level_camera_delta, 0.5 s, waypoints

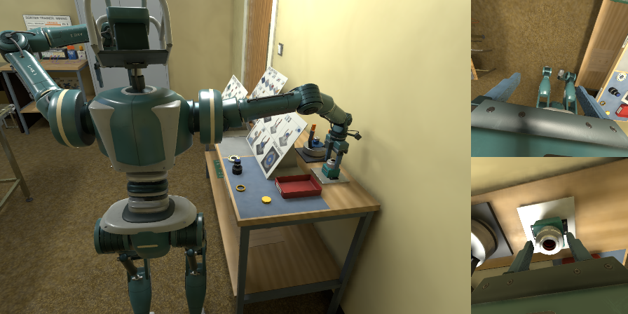R 456 608 1041, 1 100 1, 23 0 -97, 65. L -488 312 1129, 0 100 0, 99 0 12, 110. Base. Camera 684, 2 50 87, 100 -3 0

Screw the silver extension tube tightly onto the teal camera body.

R505498501500473501486 L500500500 B500500500
